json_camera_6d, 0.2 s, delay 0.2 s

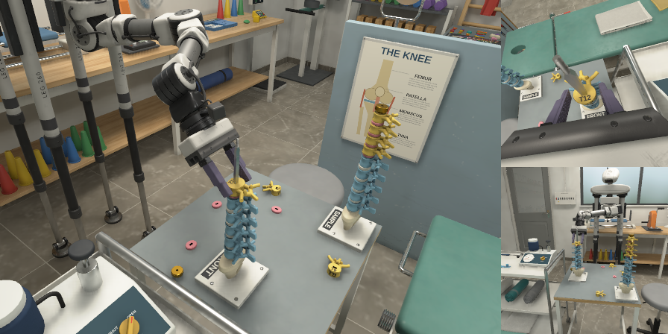R -30 32 676, 52 85 9, -58 43 -69, 52. Base. Camera 1407, 5 -83 -56
{"arm": {"position": [-0.030, 0.032, 0.676], "rotation": [0.624, -0.307, -0.719, -0.584, 0.429, -0.690], "gripper": 0.052}, "base": [0.000, 0.000, 0.000]}

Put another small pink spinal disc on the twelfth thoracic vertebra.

{"arm": {"position": [-0.045, 0.021, 0.682], "rotation": [0.624, -0.307, -0.719, -0.584, 0.428, -0.689], "gripper": 0.052}, "base": [0.000, 0.000, 0.000]}
